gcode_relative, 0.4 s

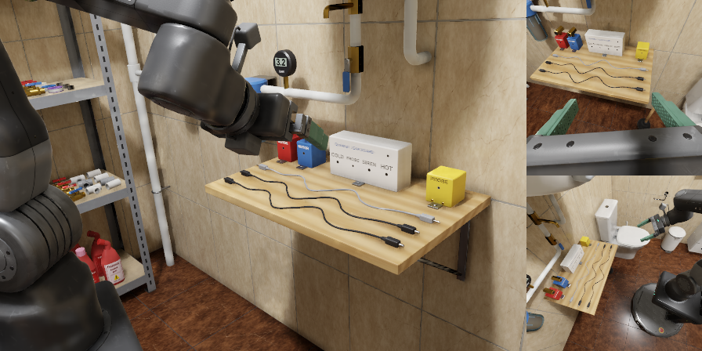R 415 -124 253, 73 40 -56, 51 -86 4, 110. Base. Camera 102 -662 445, 43 83 -37, 87 -49 -8

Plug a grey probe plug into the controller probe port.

G91 G1 X40.1 Y55.8 Z-17.1 A0.4 B1.4 C0.0 S60.2
